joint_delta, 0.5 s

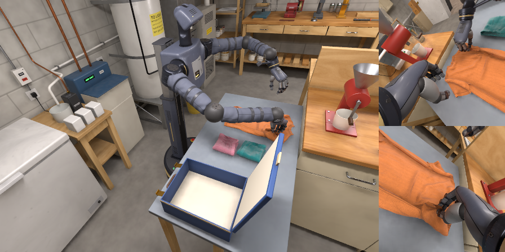R joints 72 25 -84 60 107 -55 -55, 634 -79 51, 0 1 -100, 22 98 1, 1, tips 16 41 123, 21 56 125, 4 57 125, -13 53 122, -28 56 109. L joints 84 47 -83 101 74 -59 22, 584 144 192, 0 0 -100, -82 57 0, 39, tips 15 -20 124, 21 -74 125, 4 -74 125, -13 -75 122, -27 -77 109. Torso joints 691. Base. Camera 637 -1046 854, -39 66 -64, 89 45 -9

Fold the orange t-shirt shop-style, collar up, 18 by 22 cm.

R509463505470502468473499t500502500i500497499m500500500r500500500l500501500 L500500500500500500500501t500500500i500500500m500500500r500500500l500500500 B500500500
